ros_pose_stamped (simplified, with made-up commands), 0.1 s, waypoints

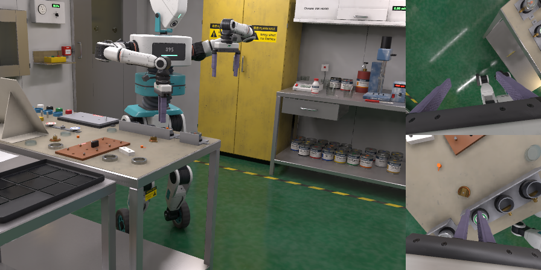R 538 -223 90, 1 1 -100, -99 17 0, 20. L 382 219 272, 0 0 -100, 0 -100 0, 128. Base. Camera 2217 -1032 512, -82 51 -25, 51 86 5
right_pose: {position: {x: 0.5377, y: -0.2228, z: 0.0897}, orientation: {x: -0.645, y: 0.764, z: 0.000, w: 0.004}}
right_gripper: {position: 0.0200}
left_pose: {position: {x: 0.3818, y: 0.2194, z: 0.2724}, orientation: {x: 1.000, y: 0.000, z: 0.000, w: 0.000}}
left_gripper: {position: 0.1280}
base: {forward: 0.0000, left: 0.0000, turn_left: 0.000}

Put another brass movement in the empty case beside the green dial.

right_pose: {position: {x: 0.5679, y: -0.2718, z: 0.0689}, orientation: {x: -0.589, y: 0.808, z: 0.000, w: 0.002}}
right_gripper: {position: 0.0280}
left_pose: {position: {x: 0.3826, y: 0.2184, z: 0.2720}, orientation: {x: 1.000, y: 0.000, z: 0.000, w: 0.000}}
